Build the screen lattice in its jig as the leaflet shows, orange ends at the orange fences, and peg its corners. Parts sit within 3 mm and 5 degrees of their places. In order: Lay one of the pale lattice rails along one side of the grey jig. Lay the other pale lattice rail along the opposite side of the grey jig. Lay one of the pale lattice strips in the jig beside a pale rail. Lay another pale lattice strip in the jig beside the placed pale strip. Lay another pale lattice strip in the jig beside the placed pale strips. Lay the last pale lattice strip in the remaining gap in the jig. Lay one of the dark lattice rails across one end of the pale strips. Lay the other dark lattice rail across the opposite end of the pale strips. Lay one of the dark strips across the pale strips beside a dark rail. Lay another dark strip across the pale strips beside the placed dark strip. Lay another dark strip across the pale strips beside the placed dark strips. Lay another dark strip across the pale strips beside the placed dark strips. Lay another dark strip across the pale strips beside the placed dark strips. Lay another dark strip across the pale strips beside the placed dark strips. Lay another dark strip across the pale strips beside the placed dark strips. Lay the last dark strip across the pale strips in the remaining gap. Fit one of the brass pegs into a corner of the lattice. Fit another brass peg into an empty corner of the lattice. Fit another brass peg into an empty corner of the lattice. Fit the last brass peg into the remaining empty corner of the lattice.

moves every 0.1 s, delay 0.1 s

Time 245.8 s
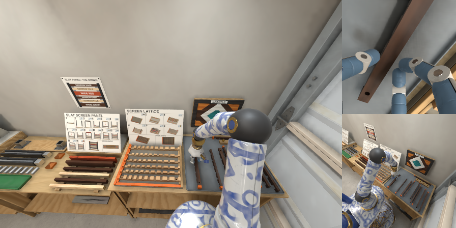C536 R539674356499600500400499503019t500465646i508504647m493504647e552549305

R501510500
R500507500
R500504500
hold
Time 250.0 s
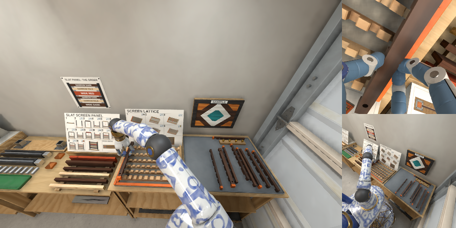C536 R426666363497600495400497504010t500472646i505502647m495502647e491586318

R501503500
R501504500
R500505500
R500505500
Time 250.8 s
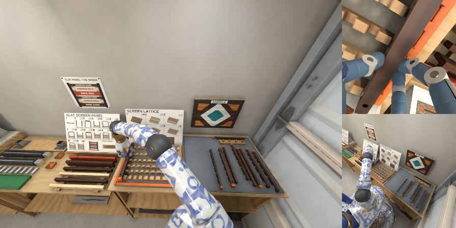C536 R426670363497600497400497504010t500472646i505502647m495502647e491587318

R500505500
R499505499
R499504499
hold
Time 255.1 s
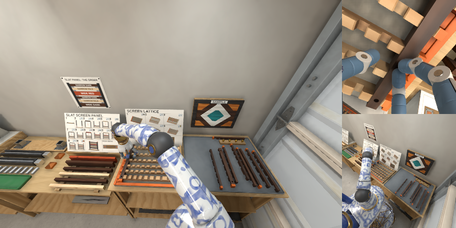C536 R430671363499600499400499504019t500464647i507504646m492504646e493583317

R504494500
R504496500
Rm501500500
hold
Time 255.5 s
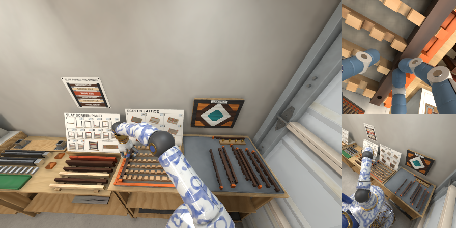C536 R431669363499600500400499504019t500464647i507504647m492504647e494581317

R500500500
R504500500
R509500500
R525499500
R542499499
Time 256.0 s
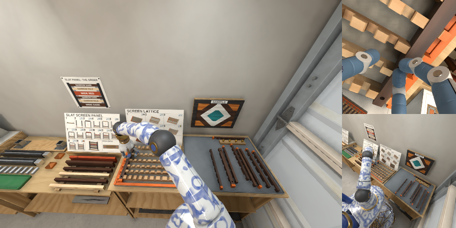C536 R433669363499600499400499504019t500464647i507504647m492504647e495580317

R557499498
R564499498
R568499498
R569499498
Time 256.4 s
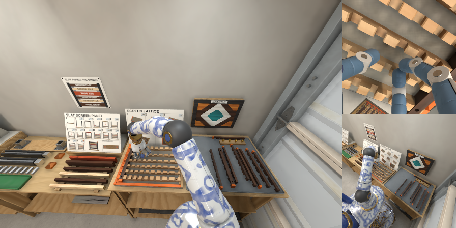C536 R455669362499600500400499504019t500464647i507504647m492504647e510566316

R569499498
R569500498
R570500498
R568500499
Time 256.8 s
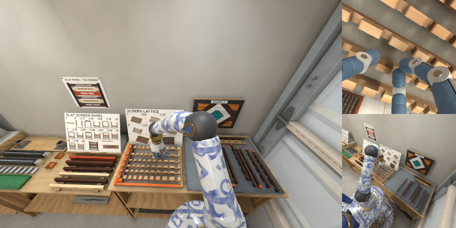C536 R487669361499600500400499504019t500464647i507504647m492504647e530554312

R568500499
R569500498
R570500497
R569500498499500500500
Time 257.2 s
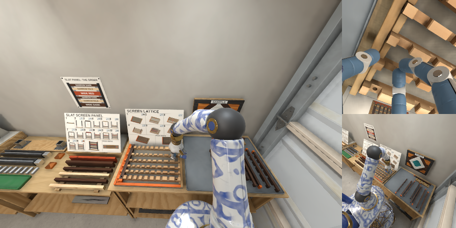C536 R513669361499600500400499504019t500464647i507504647m492504647e541551308

R569500499
R569500498
R569500498
R569500498
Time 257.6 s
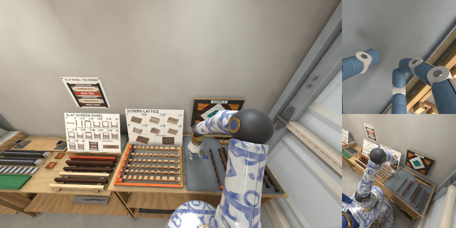C536 R542669360498600500400498504019t500464647i507504647m492504647e554549304

R570501498
R568501498
R562503498500500498500
R556507498
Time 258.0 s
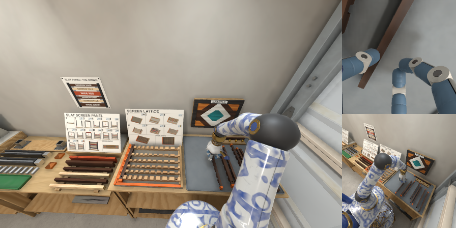C536 R574670360498600500400498504019t500464647i507504647m492504647e570552301

R540508499500500499500
R522506499
R508503500
R502501500
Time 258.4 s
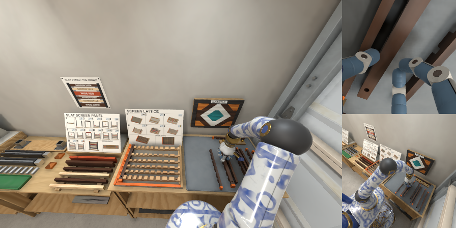C536 R588673359498600500400498503019t500464647i507504647m492504647e575555301

hold
hold
R499502499
R498505498
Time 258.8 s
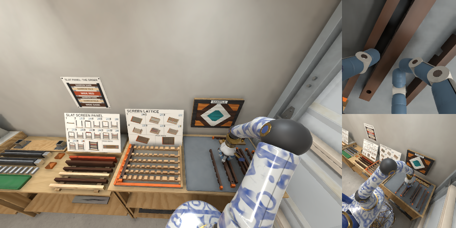C536 R589673359499600500400499504019t500464647i507504647m492504647e576555301

R498508499
R499510499
R500509500
R500507500
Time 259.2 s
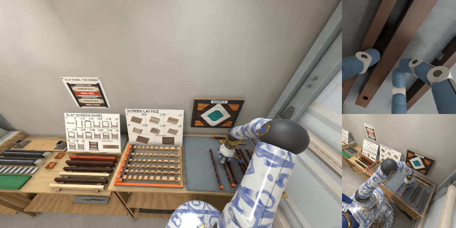C536 R588677359499600500400499504019t500464647i507504647m492504647e576556303

R500504500
hold
hold
hold
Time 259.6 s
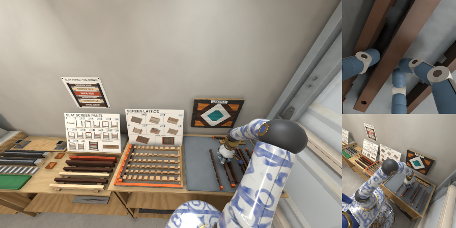C536 R588678359499600500400499504019t500464647i507504647m492504647e576557303

Rt500505500i496498499m504498500
hold
Rt500505500
Rt500505500
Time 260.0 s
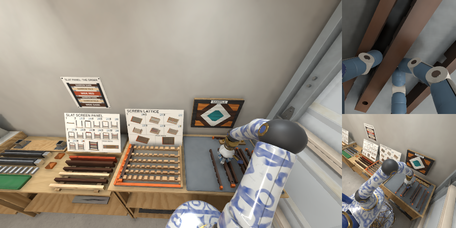C536 R588678359499600500400499504015t500469647i507503648m493503648e576557303

Rt500506498i491495495m509495495
R500499500t500515494i480489485m521489485
R500495500t500523489i470483474m530483474
R500489500t500525488i469483471m531483471
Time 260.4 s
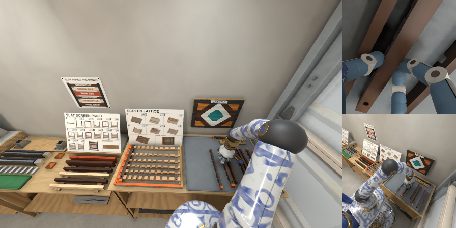C536 R588677359499600500400499504010t500472646i505502647m495502647e576556303

R499476500i469483472m531483472
R497464500
R487461500t500524489
R474467501
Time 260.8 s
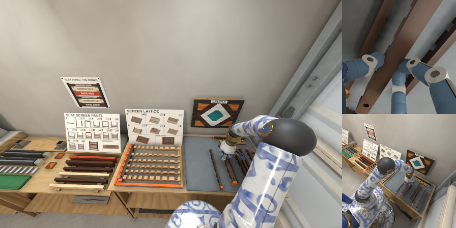C536 R587666359499600500400499504010t500472646i505502646m495502647e574552299

R456481502499500501500
R443492502
R435498502498500501500
R432499503
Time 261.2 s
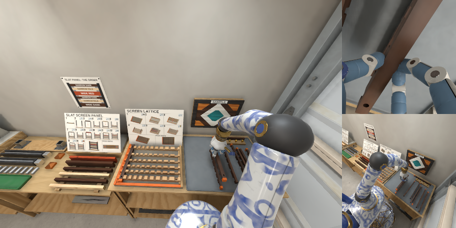C536 R568659359499600499400499504010t500472646i505502646m495502647e565547296

R432500503499500501500
R432500502499500502500
R432499502
R432500503499500501500
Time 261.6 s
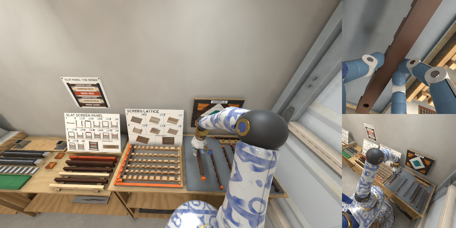C536 R535659360498600498400498504010t500472646i505502646m495502647e552546300

R435502502498500501500
R440504502
R453510502
R469516501
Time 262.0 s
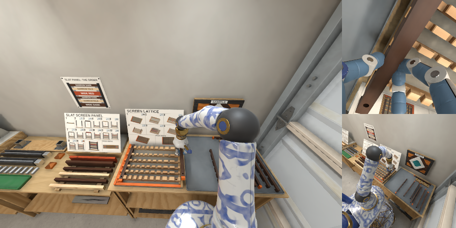C536 R512660361498600495400498504010t500472646i505502646m495502647e544548305

R486515501
R496510500
R500504500
hold
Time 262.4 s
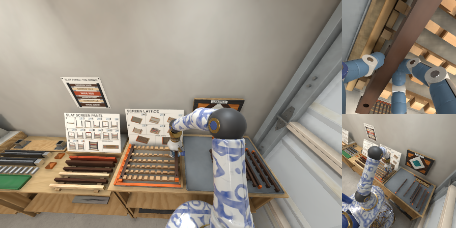C536 R507666361497600495400497504010t500472646i505502646m495502647e541552309

hold
hold
R500501500
R501502499501501501500
R501503499501502501500
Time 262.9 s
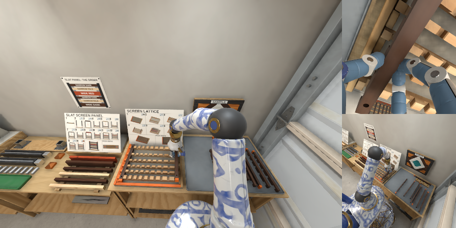C536 R507667361497600496400497504010t500472646i505502646m495502647e541552309

R500504500
R500505500
R500505500
R500505500
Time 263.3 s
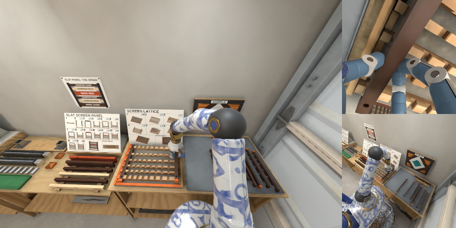C536 R507668361496600497400496506010t500472646i505502646m495502647e541552310

R500506500
R500506500
R500505500
R500505500
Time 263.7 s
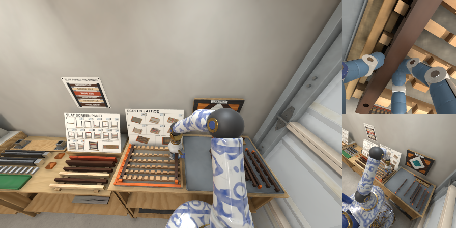C536 R507671361496600496400496505010t500472646i505502646m495502647e541553311

R500505500501500500500
R500504500
hold
hold
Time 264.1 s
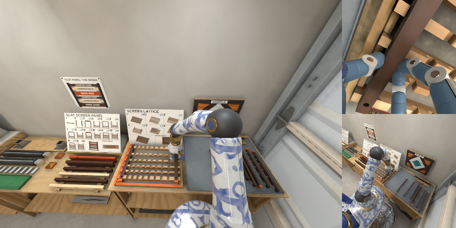C536 R507673361496600497400496505010t500472646i505502646m495502647e540554312

hold
Rt500493500i502502500m498502500
Rt500490500
Rt500488500m498502500
Rt500494500
Rt500501501
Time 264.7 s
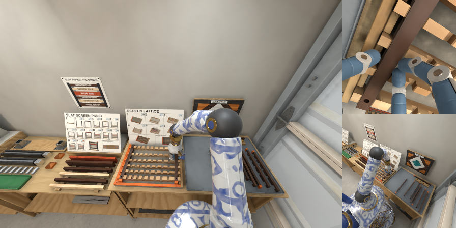C536 R507673361496600497400496505020t500463646i508504647m493504647e540554312

hold
hold
hold
hold
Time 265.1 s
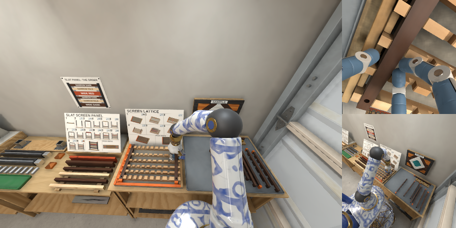C536 R507673361496600497400496505019t500464646i508504647m493504647e540554312

R499495499
R499490499
R500484500
R503481501
R513486499
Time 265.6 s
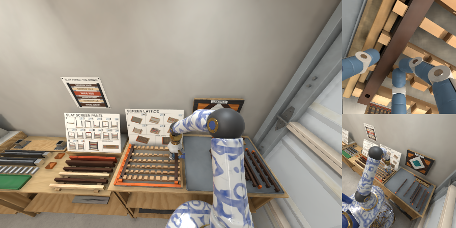C536 R507669361496600497400496505019t500464647i508504647m493504647e541552310

R526494497
R545499496500500499500
R561500496
R569500495500499499500
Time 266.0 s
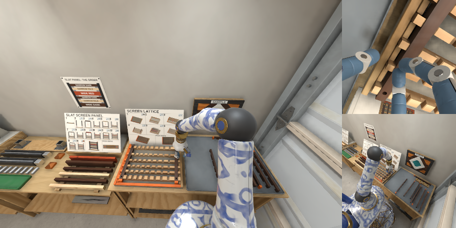C536 R521665360497600498400497505019t500464647i508504647m493504647e548548304

R571500494500499499500
R570501494501499498500
R570504494
R565511494
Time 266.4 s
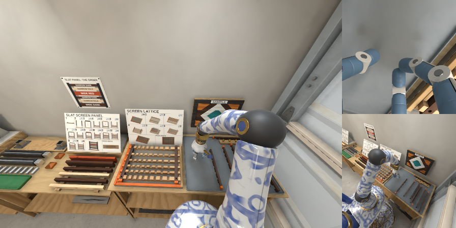C536 R550666358498600499400498504019t500464647i508504647m493504647e560547299

R556517495500500499500
R538516497
R521511498
R508505499
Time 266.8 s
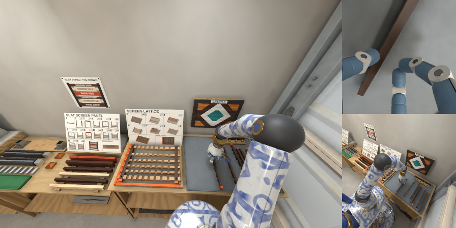C536 R570672356498600499400498504019t500464647i508504647m493504647e568551300

hold
R500500500500500499500
hold
hold
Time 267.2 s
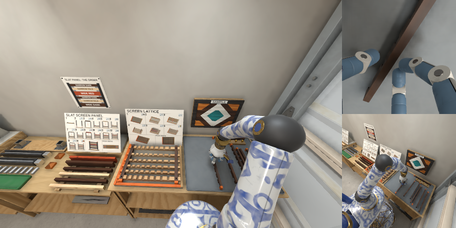C536 R572673356499600499400499504019t500464647i508504647m493504647e568551301

Rt500508500
hold
Rt500506500
hold
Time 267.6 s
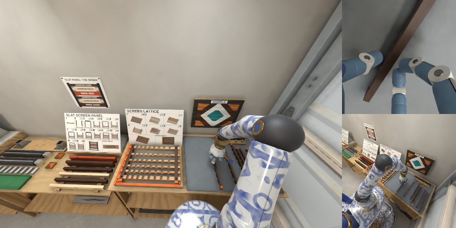C536 R572673356499600499400499504015t500471647i508504647m493504647e568551301

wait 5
R499502500
R499505500
R499509500
R500511500
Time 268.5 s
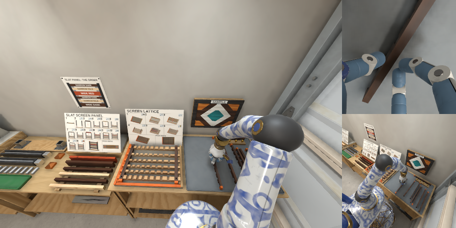C536 R572674356499600499400499504014t500472647i508504647m493504647e568551301

R500509501
R500507501
hold
hold
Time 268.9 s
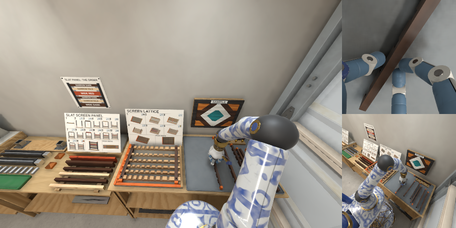C536 R571678356499600499400499504014t500472647i508504647m493504647e569553304

hold
Rt500505500i496498500m504498500
hold
Rt500505500
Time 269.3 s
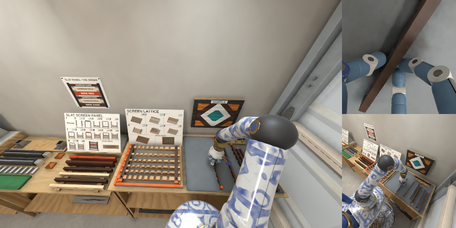C536 R571678356499600499400499504012t500474647i507503647m493504647e569553304

Rt500505500
Rt500503499i494498497m506497497
R500499500t500508496i486493491m514493491
R500495500t500514493i480489485m521489485
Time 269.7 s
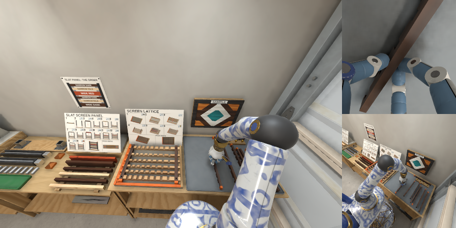C536 R571678356499600499400499504008t500478647i506503648m494503648e569553304

R499488500t500515493i478488484m523488483
R496474500
R490463500
R473464501
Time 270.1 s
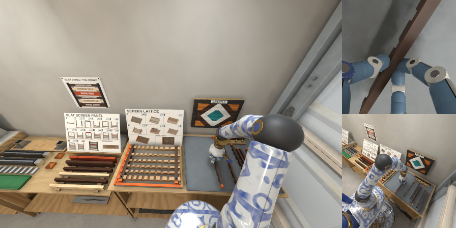C536 R570670356499600500400499504005t500479646i506502647m495502647e567551301

R456473502
R441485504500500501500
R433494504
R429499504
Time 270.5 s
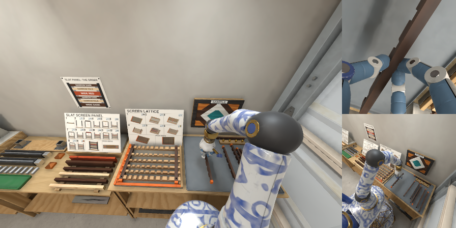C536 R551660357499600500400499504005t500479646i506502647m495502647e558545296

R429500503
R430500503
R429500504
R430499504500499502500
